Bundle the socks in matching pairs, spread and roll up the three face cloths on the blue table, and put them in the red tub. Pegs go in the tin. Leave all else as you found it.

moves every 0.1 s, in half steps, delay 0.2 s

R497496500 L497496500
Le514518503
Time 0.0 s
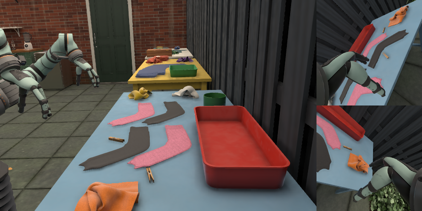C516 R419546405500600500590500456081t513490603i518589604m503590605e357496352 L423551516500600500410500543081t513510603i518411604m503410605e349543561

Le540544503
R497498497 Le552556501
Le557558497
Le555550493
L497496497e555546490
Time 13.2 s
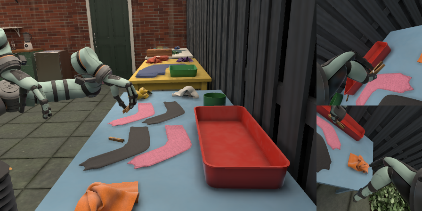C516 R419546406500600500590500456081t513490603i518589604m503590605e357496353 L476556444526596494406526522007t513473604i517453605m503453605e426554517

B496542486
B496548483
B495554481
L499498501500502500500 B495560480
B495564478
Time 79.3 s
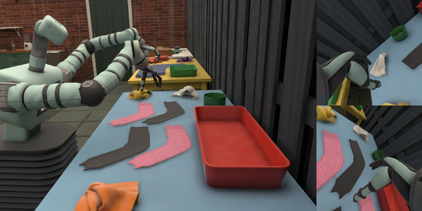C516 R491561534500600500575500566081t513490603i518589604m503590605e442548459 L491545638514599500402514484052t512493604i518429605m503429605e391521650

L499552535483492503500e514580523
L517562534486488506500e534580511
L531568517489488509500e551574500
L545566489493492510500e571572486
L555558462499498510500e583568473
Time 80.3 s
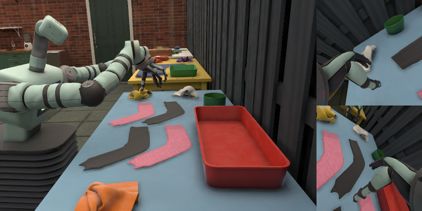C516 R491561534500600500575500566081t513490603i518589604m503590605e442548459 L504574633502598483403498478052t512493604i518429605m503429605e412557650

L535484422514508500500
L527482433513508499500
L520480446511506497500
L513482459508504497500e527490470
L506486475506502497500
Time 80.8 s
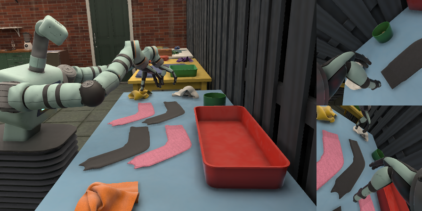C516 R491561533500600500575500566081t513490603i518589604m503590605e442548459 L516573611499600495401498486052t512493604i518429605m503429605e428556636

hold
hold
L499496499500500500500
hold
R497500497t500504501i500497501m500496500 L497498497t500499500i499501500m500501500
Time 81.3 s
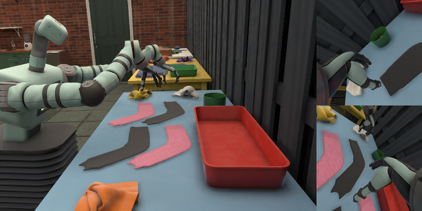C516 R491561534500600500575500566081t513490603i518589604m503590605e442548459 L518571606500600500401500488052t512493604i518429605m503429605e432555633

R497508500t500509501i500491501m500490500 L496504499
R499518501t500511501i500489501m500488500 L496510499i500501500
R501528501t500513500i500488500m500488500 L497520500
R501538501t500507500i500496500m500497500 L499528499
R501552504t500513500i500493500m500496500 L497534497
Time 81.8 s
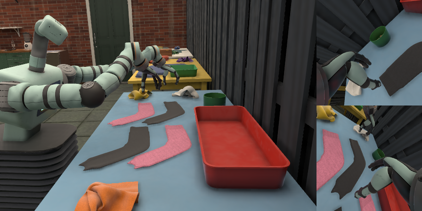C516 R491564534500600500575500566070t513498605i518580606m503581605e442549459 L518573606500600500401500488050t512492604i517429605m503429605e431555633

R503560506t500503500i500498500m500497500 L497540497
R503562506t500501500i500496500m500495500 L497542497
R504562504t500510499i500494500m500496500 L496542499
R504560504501500499500t500499500i500501500m500499500 L496544499
R503558506i500501500m500499500 L497540497
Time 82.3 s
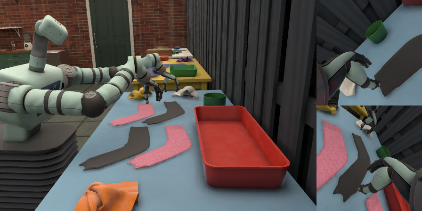C516 R493579536500600500575500566051t513509605i518572606m504573605e441559459 L518584606500600500401500488050t512492604i518429605m503429605e430561634

R503550506 L497534497
R501540504 L497528497
R500528503 L499518499
R499518499 L497510500
R499506499 L496502499
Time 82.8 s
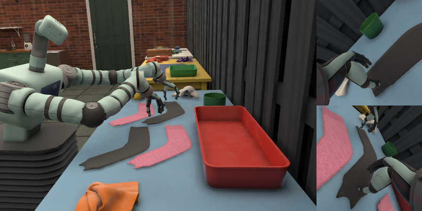C516 R494594537500600500575500566050t513508605i518571606m504571605e440568460 L518595606500600500401500488050t512492604i518429605m503429605e428566635

hold
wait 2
L499496499
R497500497 L499498499
R497506497 L497504497
R496510499 L497510497
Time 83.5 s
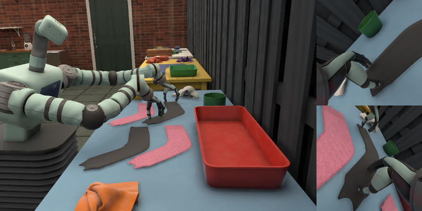C516 R495597538500600500575500566050t513508605i518571606m504571605e439569460 L518597606500600500401500488050t512492604i518429605m503429605e428567635

R496512499 L497512500
R499510499 L497510500
R499506499 L497506497
R497502497 L497502497
R497502497 L497502497
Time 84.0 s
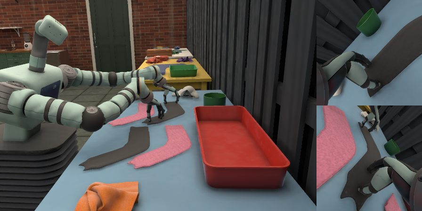C516 R495601538500600500575500566050t513508605i518571606m504571605e439572460 L518601606500600500401500488050t512492604i518429605m503429605e428569635

Ri500499500 L499504499
R499502499
hold
hold
R499504499t500503500i500497500m500497500 Lt500497500i500503500m500503500
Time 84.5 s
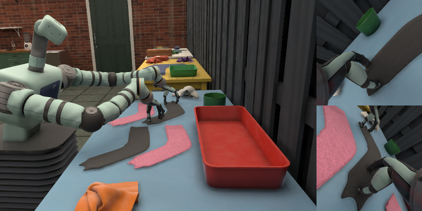C516 R494601538501600500575499566050t513508605i518571606m503571605e439572460 L518601606501600500401501488050t512492604i518430605m503429605e428569635

R499502499t500506500m500498500 Lt501492500i500505500
Rt501516498i500490499m500495499 Lt501482498i499511499m500506499
Rt502525495i500484498m500492499 Lt502475495i499516498m500508499
Rt502524494i500484497m500490498 L499502499t502476494i500516497m500509498
Rt501516496i500487498m500490499 Lt501486496m500508499
Rt500505499i500493499m500493500 Lt500497500i500505499m500506500
Rt499498502i500498500 Lt499504503i500501501m500503501
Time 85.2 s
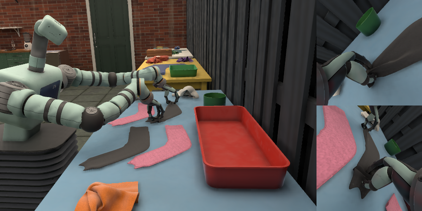C516 R495601538500600500575499566013t514533600i518555603m504560603e439572460 L518602606500600500401500488011t514467600i517447603m504440603e428569635

R497500497t499495503i500501501m500498501 L496500499t499507503i500498502
Rt499494503 Lm500501501
R497502497t499495502i500502501m500499501 Lt499505502
Rt500496501 Lt499504501i500498501m500500501
Rt500496501 L499504499
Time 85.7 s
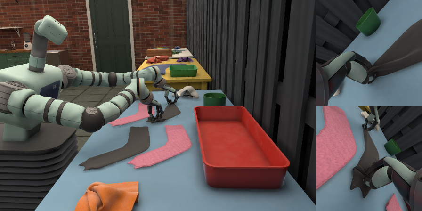C516 R494601538501600500575499566010t513531602i518553604m504555604e439572460 L518601606501600500401501488012t514470602i518448604m504444604e427569635

Lt500503501
Lt500503501
Rt500496501i500503501m500501501 L499502499t500504501i500497501m500499501
Rt500493501i500504501m500503501 Lt500506501i500495501m500498501
Rt499492501i500505501m500504501 Lt500506501i500494501
Lt500506501i500494501m500497501
Rt500494501i500504501m500504501 Lt500505501i500495501
R499502499t500498501i500501501m500501501 Lt500501501i500498501m500499501
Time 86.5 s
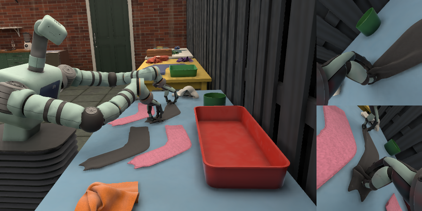C516 R494601538501600500575499566018t513525604i517555605m504556605e439572460 L518601606500600500401500488018t513476604i517446605m504444605e428569635

Rt501508498i500496499m500498499 Lt500491498i500505499m500503499
Rt502518495i500490497m500494498 Lt501482495i500510497m500506498
Rt502523492i500486495m500492497 Lt502478493i500513496m500507498
Lt502483493i500511496m500506498
Ri499492498m500496500 Lt501488495i499509497m500505499
R499500499t501511495i499491497m500496499 Lt501487494i499509497
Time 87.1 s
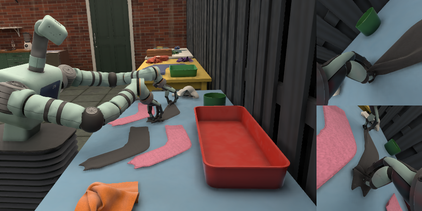C516 R494602538500600500575500566002t514536601i518549603m504552603e439572460 L518602606500600500401500488003t514465601i518451603m504448603e428569635

R499502499i499490497 Lm500504499
Rt501511496m500496499 Lt501488495i500509497
Rt501508498i500492498m500497500 L499502499t501491497i500508498m500503500
Rt501506498i500493498m500498500 Lt501493498i500507499m500502500
Rt500503499i500495499m500498500 L499504499t500495499i500505499
Rt500507498i500493498m500497500 Lt500491497i500508498m500503499
Rt501514494i500488495m500494498 Lt501485493i500512495m500506498
Rt502515493i500487495 L499504499t502483492
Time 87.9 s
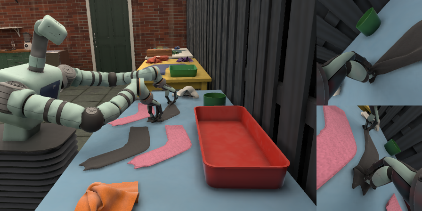C516 R494601538501600501575499566000t514536602i517549604m503549604e439572460 L518601606501600500401501488002t514465603i517452604m503451604e428569635

Rt502515493 Li499513495
L497502497m501506498
Rt501516493i499487495m501494498
Lt501482492
Ri499486495
Ri499486494m500494497 Li499514495
Rt501517492i499485494
R499504499 Lt502481491i500514494m500506497
Rm500494497 Li501514494
hold
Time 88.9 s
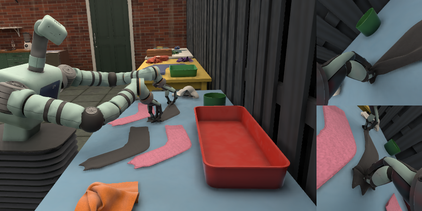C516 R494601538501600501575499566000t514537602i518548605m503547604e439572460 L518601605501600500401501488001t513465603i516452605m504453604e428569635

hold
hold
R499492499 L500492497
R499478501 L500478497
R497460503 L497460497501500501500
R496448501m501494498 L496446496
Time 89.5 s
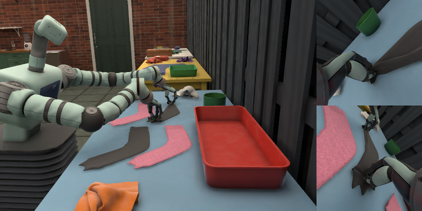C516 R495600538500600500575500566000t514537602i519548605m503547604e439571460 L518600606500600500401500488000t515466603i519452605m504453604e428568635

R494444497499502501500 L496442490
R493446490 L494446483
R489452472t502518492m500494497 L491452466
R481458451 L486456446500502500500
R476464431 L479462431
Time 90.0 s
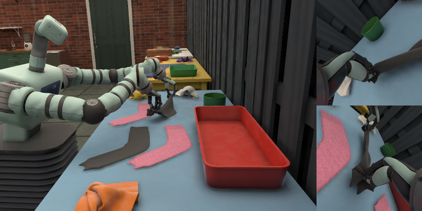C516 R494588538500600499576501565000t514537602i519548605m504546605e441564461 L518589604500600500401500488000t515466603i519452605m504453604e430563634

R471470421500502500500i498484493m501493497 L473470422
R469480421t502518491 L473480422499502501500
R469488427 L474488427
R470494431500502503500 L474494429500502500500
R470498434 L474496432
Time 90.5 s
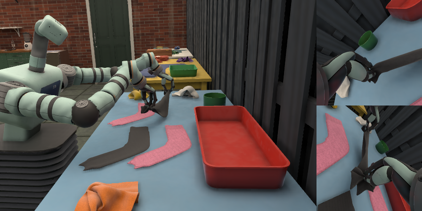C516 R488580520501600500577500564000t514538603i521547605m504546605e438561443 L512580586500600500401500489000t515466603i519452605m504453604e434560629

R470498434 L474496432499502501500
R469498432499502501500 L473498431
R467498434 L473498431500502500500
R469498432 L473498431
R469498432499502501500e457506449 L472496432500502500500
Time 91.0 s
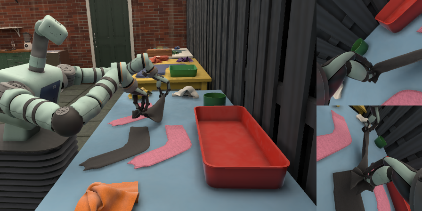C516 R480579502500600500578500563000t514538603i521547605m504546605e429561426 L506580566499600500400499490000t515466603i519452605m504453604e439559621

R469498432 L472496432
R467498434 L472498432499502501500
R467498434501502501500 L473498431
R469498432 L472496432500502500500
R469498432499502501500 L472496432
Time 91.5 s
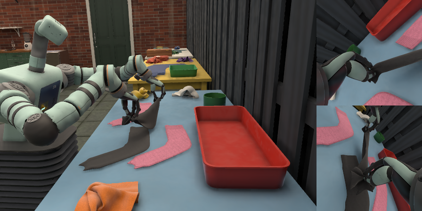C516 R472579483500600500578500562000t514538603i521547605m504546605e416561410 L498580547499600500400499492000t515466603i519452605m504453604e445557611

R469498435 L472496432500502500500
R469498435 L473496434
R469498435500502500500 L473498434499502501500
R469498435e435484475 L473498434499504501500e507504442
R470500434499502501500 L474500435
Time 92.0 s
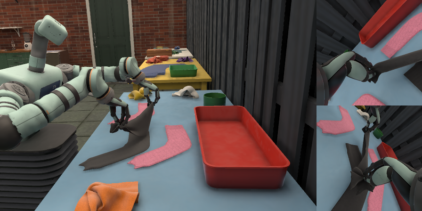C516 R462579462500600500579500561000t514538603i521546605m504546605e393555396 L491580526499600501400499494000t515466603i519452605m504453604e449553594

R473504436 L476504436499502499500
R476506445499502501500 L479504445499502499500
R479506456 L483506455
R483504469499502501500 L487504468499502499500
R487502479 L490504479
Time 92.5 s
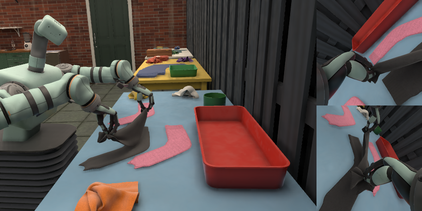C516 R456581447500600500580500559000t514538603i521546605m504546605e378549392 L485581510499600501400499496000t515466603i519452605m504453604e450553581

R491500489 L494500492
hold
hold
hold
hold
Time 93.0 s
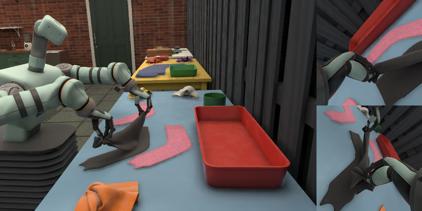C516 R454582441499600500581501559000t514538603i521546605m504546605e373548391 L483582504499600500400499496000t515466603i519452605m504453604e449553576

hold
R497498503 L497498506
hold
hold
R496496501
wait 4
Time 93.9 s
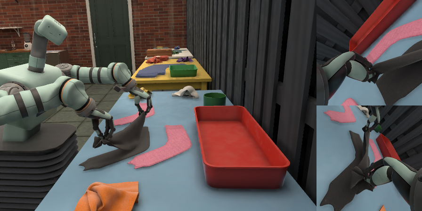C516 R454582441499600500581501559000t514538603i521546605m504546605e373548391 L483582505499600500400499496000t515466603i519452605m504453604e450553577

R499492499 L500490500
R500486494 L501484499
R504480490 L504480496
R508476486500500497500 L510476493
R513476484 L516474490
R516476482 L517476489
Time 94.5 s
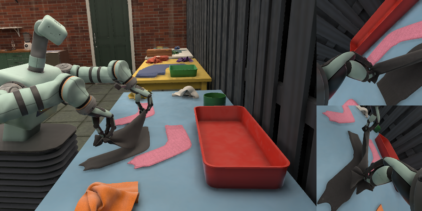C516 R455579440499600500581501559000t514538603i521546605m504546605e373547391 L485579504499600500400499497000t515466603i519452605m504453604e449552576

R520480483 L520480489
R523486483 L523484489
R527492484 L527492487
R530498484 L530500487
R527504487 L527506490
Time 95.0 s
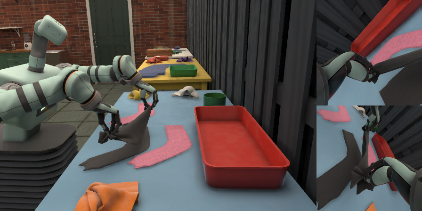C516 R461575434500600500581500559000t514538603i521546605m504546605e377546392 L491575500499600500400499496000t515466603i519452605m504453604e449549570

R518510493 L520510494500500497500
R503520500 L504520499
R492528503 L493528504
R486530506 L486530509
R483530509 L483528511
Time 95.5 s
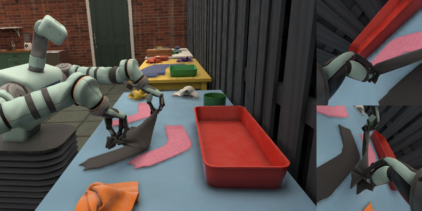C516 R467579432500600500581500559000t514538603i521546605m504546605e382551393 L496579497500600501400500497000t515466603i519452605m504453604e448551566

R479528510 L479526510
R477524511 L476526510
R475522511 L476524513
R475522511 L475522514
R473520513 L473520513
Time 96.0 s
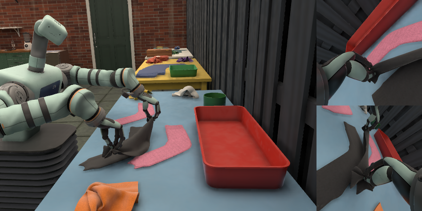C516 R462588434501600500581500559000t514538603i521546605m504546605e377553392 L492588499500600500400500496000t515466603i519452605m504453604e448557570

R473520513 L473520513
R472520511 L472518514
R470518513 L470518516
R466514514e480514497 L470514516
R466510514 L470512516
